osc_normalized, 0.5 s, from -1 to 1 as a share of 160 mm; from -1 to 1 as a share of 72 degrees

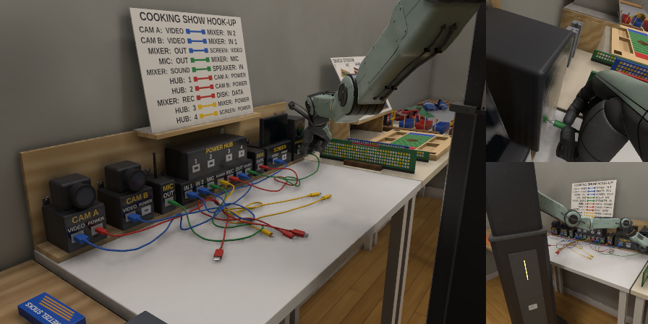R -113 -797 37, 25 -29 -92, -86 -50 -7, 0, tips 21 44 128, 25 65 132, 8 54 76, -14 52 67. Base. Camera 623 500 426, -33 -90 -27, -94 35 -1

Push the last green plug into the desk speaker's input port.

[0.046, -0.065, 0.011, -0.031, -0.017, -0.004, 0.99, 0.000, 0.000, 0.000, 0.000, 0.008, 0.004, 0.000, 0.000, 0.000, 0.000, 0.000, 0.000, -0.001, 0.000, -0.001]
